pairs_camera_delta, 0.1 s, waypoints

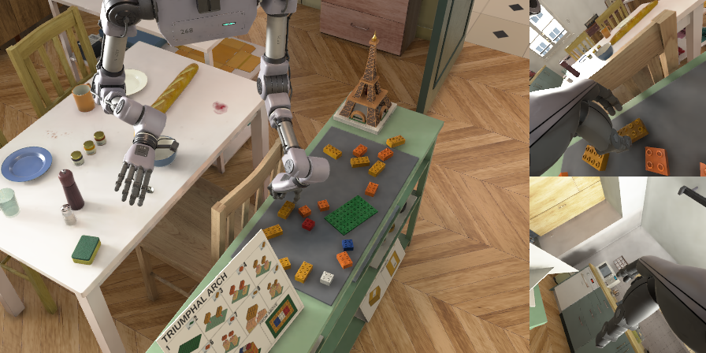R -336 53 1568, -28 96 8, 18 13 -97, 96, tips 15 -12 123, 26 105 124, 5 106 125, -16 106 122, -40 102 103. L 72 68 1990, 2 69 72, 88 33 -34, 48, tips 15 -15 124, 23 -78 125, 5 -78 125, -11 -40 66, -27 -38 59. Base. Camera 2356, -3 -69 -72

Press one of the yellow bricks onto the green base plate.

R: position x=+0 y=+0 z=+0 rotation rx=+0.2 ry=+0.1 rz=-0.1 | L: position x=-1 y=+7 z=+6 rotation rx=+0.0 ry=+0.7 rz=+0.5 grip=-1 thumb thumb_x=+0 thumb_y=+0 thumb_z=+0 index index_x=+0 index_y=+0 index_z=+0 middle middle_x=+0 middle_y=+0 middle_z=+0 ring ring_x=+0 ring_y=+0 ring_z=+0 little little_x=+0 little_y=+0 little_z=+0 | base forward=+0 left=+0 turn_left=+0.0
